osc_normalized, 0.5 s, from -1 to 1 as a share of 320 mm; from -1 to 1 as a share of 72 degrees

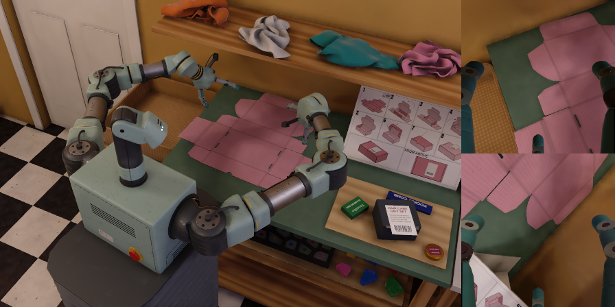R 742 -159 153, 60 28 -75, 69 31 66, 142, tips 0 -82 147, 71 41 147, -71 41 147. L 725 220 151, 64 -19 -75, 12 -93 34, 142, tips 0 82 147, 71 -41 147, -71 -41 147. Base. Camera -519 -627 1237, 61 38 -69, 54 -84 2

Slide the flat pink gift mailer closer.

[0.097, 0.005, -0.136, -0.002, -0.001, 0.001, -1.00, 0.000, 0.000, 0.000, 0.000, 0.000, 0.000, 0.000, 0.000, 0.000, 0.071, 0.009, -0.129, 0.000, 0.000, 0.000, -1.00, 0.000, 0.000, 0.000, 0.000, 0.000, 0.000, 0.000, 0.000, 0.000, 0.000, 0.000, 0.000]
